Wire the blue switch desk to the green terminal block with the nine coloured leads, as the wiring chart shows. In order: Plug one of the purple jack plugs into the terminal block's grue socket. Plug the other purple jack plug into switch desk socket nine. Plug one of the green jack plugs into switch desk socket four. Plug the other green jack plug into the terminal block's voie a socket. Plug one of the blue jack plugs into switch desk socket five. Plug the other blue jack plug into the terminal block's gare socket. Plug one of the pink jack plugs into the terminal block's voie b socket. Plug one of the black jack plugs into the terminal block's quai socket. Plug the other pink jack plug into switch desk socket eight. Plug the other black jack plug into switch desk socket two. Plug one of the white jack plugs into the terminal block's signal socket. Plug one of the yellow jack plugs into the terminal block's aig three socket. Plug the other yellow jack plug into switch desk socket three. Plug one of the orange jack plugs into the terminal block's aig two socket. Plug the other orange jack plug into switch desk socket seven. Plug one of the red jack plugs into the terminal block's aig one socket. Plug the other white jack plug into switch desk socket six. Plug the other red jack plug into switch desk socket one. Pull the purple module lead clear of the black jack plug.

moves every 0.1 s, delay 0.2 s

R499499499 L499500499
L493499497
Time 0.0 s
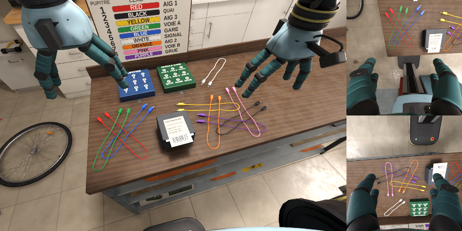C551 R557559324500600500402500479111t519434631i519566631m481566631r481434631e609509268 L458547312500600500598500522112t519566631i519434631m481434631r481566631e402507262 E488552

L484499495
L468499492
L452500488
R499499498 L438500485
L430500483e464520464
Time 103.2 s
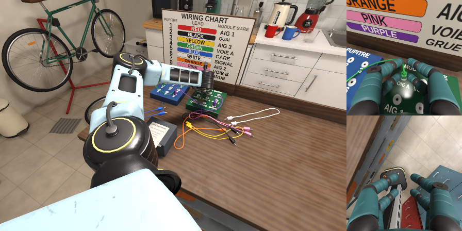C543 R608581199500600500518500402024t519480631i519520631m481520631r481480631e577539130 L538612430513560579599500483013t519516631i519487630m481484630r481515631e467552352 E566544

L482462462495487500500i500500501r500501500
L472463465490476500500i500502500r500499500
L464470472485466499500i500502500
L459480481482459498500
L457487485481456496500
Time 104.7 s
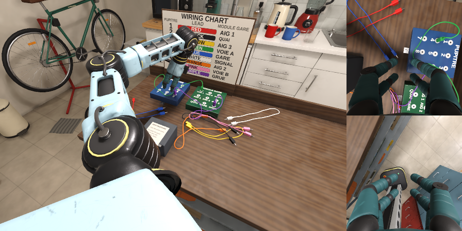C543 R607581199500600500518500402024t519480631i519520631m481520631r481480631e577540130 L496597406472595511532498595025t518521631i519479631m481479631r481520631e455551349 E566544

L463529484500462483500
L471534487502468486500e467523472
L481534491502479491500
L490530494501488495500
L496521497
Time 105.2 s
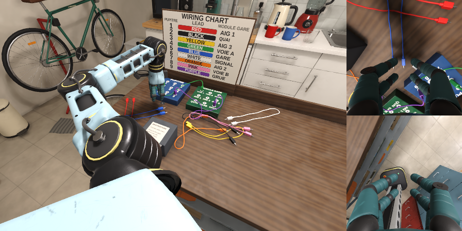C543 R608581199500600500518500402024t519480631i519520631m481520631r481480631e577540130 L479609399497600500470499595025t518521631i519479631m481479631r481520631e438560338 E566544

L498511498
hold
hold
hold
hold
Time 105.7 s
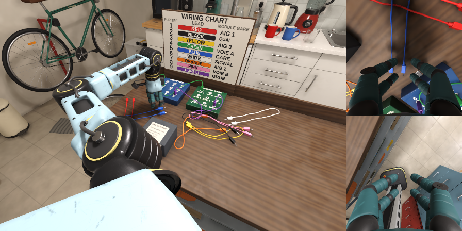C543 R608581199500600500518500402024t519480631i519520631m481520631r481480631e577540130 L478616398500600500464500593025t518521631i519479631m481479631r481520631e435563335 E566544

L500507499500502500500
L500514499500503500500
L499519499500503500500
L499519499500503500500
L499517499e501503500
L499514499t500494500i500505500m500504501r500495500e501504500
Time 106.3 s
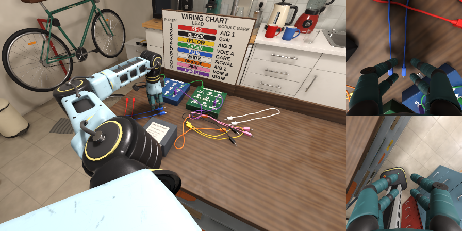C543 R608581199500600500518500402024t519480631i519520631m481520631r481480631e577540130 L478619398500600500466500594025t518521631i519479631m481479631r481520631e435563335 E566544

L499510499
L500506499t500494500i500505500m500504500r500495500
Lt500494500i500505500m500506500r500495500
Lt500494500i500505500r500495500
Lt500494500i500505500m500505500r500495500
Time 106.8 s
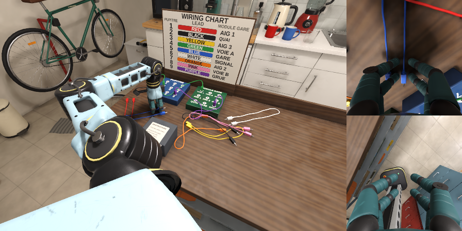C543 R608581199500600500518500402024t519480631i519520631m481520631r481480631e577540130 L478626399500600499468500595016t518515631i519483631m481482631r481516631e436564335 E566544

Lt500494500i500505500m500505500r500495500
L499502499t500494500i500505500m500501500r500499500
Lt500494499i500505500r500500499
L499503499t500494499i500505500m500500499
L499504499i500506499
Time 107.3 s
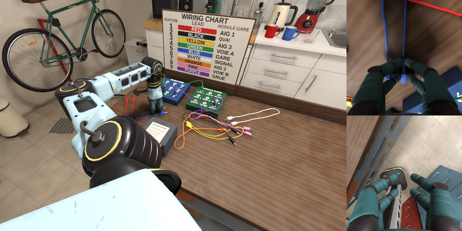C543 R608581199500600500518500402024t519480631i519520631m481520631r481480631e577540130 L478626399500600500468500595000t518506632i519491631m481487632r481512632e436564336 E566544

Li500507499
Li500508499
L499504500500500499500
L498504500501500498500t500492496i500510495m500507497r500493497
L498502500t500482490i500523486m500522490r500479490
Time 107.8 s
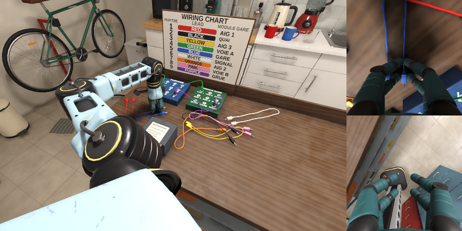C543 R608581199500600500518500402024t519480631i519520631m481520631r481480631e577540131 L478626399499600500468500595000t518506633i519492633m481486631r481513631e436564336 E566544

L498499501t500474484i500535475m500532481r500468481
L498486502500500500500t500473482i500537472m500534477r500466477
L498471503499503502500m500534478
L498454508498513507500r500467478e511488512
L497445515498525512500t501475484e520485519
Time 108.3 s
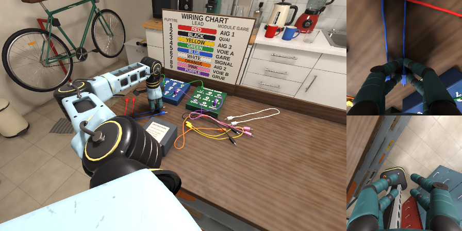C543 R608581199500600500518500402024t519480631i519520631m481520631r481480631e577540130 L478625399500600500468500595000t518503631i519493632m481489630r481510630e435564335 E566544

L497444523499534516500
L496449530500540518500
L497457534502542520500
L498463536504544520500t500476484m500533478
L501469537507544520500
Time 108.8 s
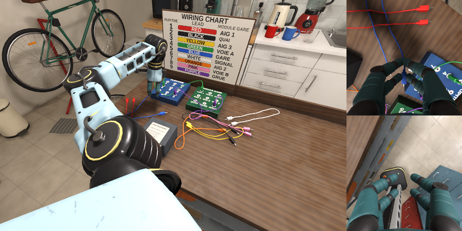C543 R608581199500600500518500402024t519480631i519520631m481520631r481480631e577540130 L476605406485599501502499600000t519503631i519493632m481489630r481510630e442558342 E566544

L504474538510545519500
L507479539512545518500
L510483539514545516500
L514487539516545514500e495504496
L517491539518545512500t500481488i500530480m500527484r500473484e490508494
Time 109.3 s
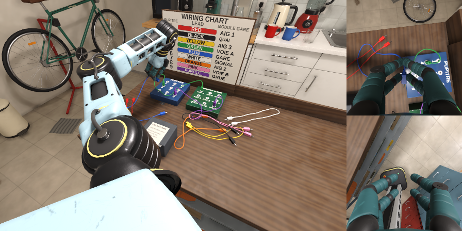C543 R607581199500600500518500402024t519480631i519520631m481520631r481480631e577540130 L476593421468592523556499583000t519503631i519493632m481489630r481510630e450553347 E566544

L522496538520545509500t500487492i500521487m500518491r500482491
L526503536521544507500t500494497i500511494m500509497r500491497
L532514527521543504500t500498498i500505497m500503499r500497499
L534525517519540502500t500498499
L532534504515532500500i500505497
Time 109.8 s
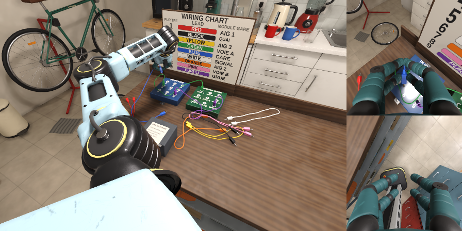C543 R607581199500600500518500402024t519480631i519520631m481520631r481480631e577540130 L484589441483575564597500526000t518503631i519493631m481488630r481511630e447554345 E566544

L524539496510522499500t500498498
L515537493
L507530494i500505498
L503519496i500504498
L500511497t500489495i500517491m500517492r500483492
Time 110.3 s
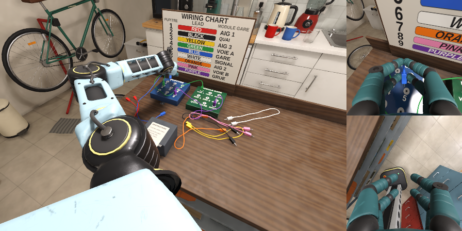C543 R608581199500600500518500402024t519480631i519520631m481520631r481480631e577540130 L497602445511561579599501485000t518505630i519492631m481487631r481512631e443556343 E566544

L500504498t500480489i500529481m500530483r500471483
Lt500476485i500535475m500534477r500466477
hold
Lt500477486m500533478
Li500535475
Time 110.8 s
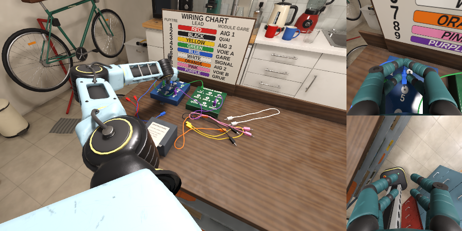C543 R608581199500600500518500402024t519480631i519520631m481520631r481480631e577540130 L498608444513560579599500484000t518503629i519493630m481489630r481511630e443556343 E566544

Lt500477486
L499500498502500499500
L500501496504500499500i500536474
L500502495505501499500t500476485i500537474
L500503495e497505498
L499503496
L500503496501500500500
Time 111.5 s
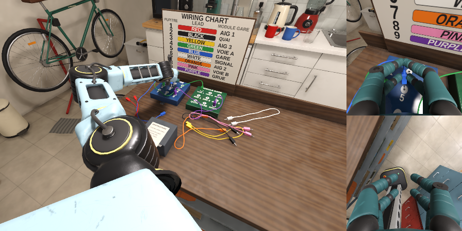C543 R608581199500600500518500402024t519480631i519520631m481520631r481480631e577540130 L498608443514557581599500483000t518502630i519493631m481489630r481511630e443556342 E566544

L500503496
L499503495
L498501494
L498499492
L497499490
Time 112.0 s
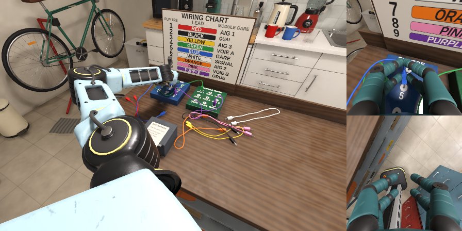C543 R608580199500600500518500402024t519480631i519520631m481520631r481480631e577539130 L498609442514556582599500483000t518502630i519493631m481489630r481511630e442557342 E566544

L497499489
L497501488
L499502489
L499504491
L499505496
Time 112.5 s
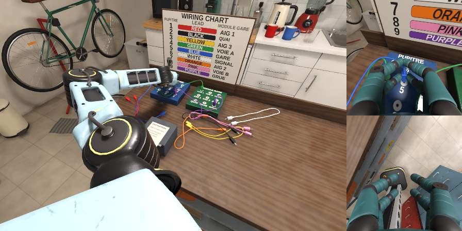C543 R608580199500600500518500402024t519480631i519520631m481520631r481480631e577539130 L497609439514555582599500483000t518502630i519493631m481489630r481511630e439557340 E566544

L499505498
hold
hold
hold
hold
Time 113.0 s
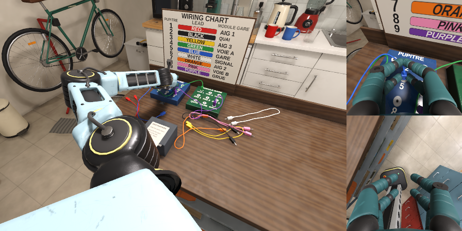C543 R608580199500600500518500402024t519480631i519520631m481520631r481480631e577539130 L497610438514555582599500483000t518502630i519493631m481489630r481510630e439557339 E566544

L499505498
L499508498
L499510499
L500511501
L500511502
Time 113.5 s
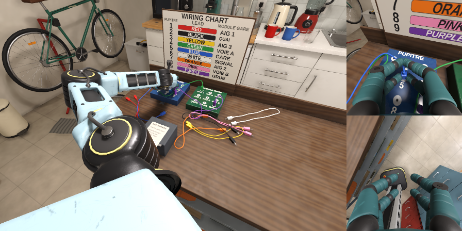C543 R608580199500600500518500402024t519480631i519520631m481520631r481480631e577539131 L497611438514555582599500483000t518502630i519493631m481489630r481510630e439557340 E566544

L500511503
L499510503
L499511504
hold
hold
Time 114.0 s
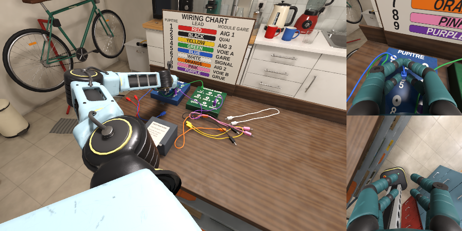C543 R608581199500600500518500402024t519480631i519520631m481520631r481480631e577540132 L497612439514555582599500483000t518502630i519493631m481489630r481510630e440557342 E566544

hold
L499505502t500480487i500533477m500531481r500471481
L499500500t500494495i500517489m500517491r500485492
L499499499t500511500i500495498m500498499r500503500
L499498498t500517501i500487500m500491501r500510501
L498492490i500484501m500491501r500511501e491504492
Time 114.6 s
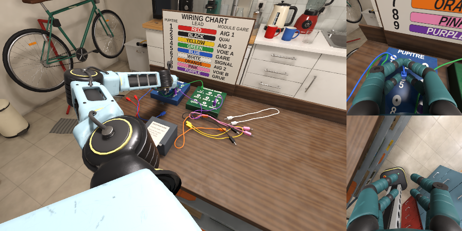C543 R608580199500600500518500402024t519480631i519520631m481520631r481480631e577539131 L497612438514556582599500483000t518503630i519493631m481488630r481510630e440557341 E566544

L496484480500499500500i500485501m500492501r500510501
L494474468498493500500i500490501m500497500r500507501
L493467462495486500500i500498500
L493468464490474500500i500502500m500501500r500499500
L493473469486464499500i500503500r500497500
